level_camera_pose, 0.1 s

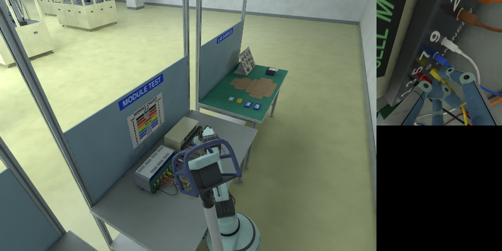R 22 1289 1375, -44 87 24, 76 50 -42, 18, tips 0 28 102, 11 1 143, -11 0 143. Base. Camera 1350, -1 61 79, 100 1 0
R506822594456587524576550458018t500500500i500500500m500500500 B500500500

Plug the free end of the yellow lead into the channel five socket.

R505823594456587524576550458003t500500499i482498490m517498490
